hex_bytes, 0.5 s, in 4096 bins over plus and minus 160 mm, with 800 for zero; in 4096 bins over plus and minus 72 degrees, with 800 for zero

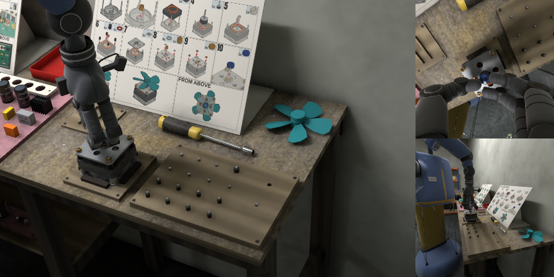R -265 690 901, 0 100 -1, 51 0 -86, 7, tips 0 -18 159, 15 17 160, -15 5 159. Camera 766, -5 62 79, 100 7 0

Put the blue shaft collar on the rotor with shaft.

7FE80B84D800800800FFF800800800800800800800800800
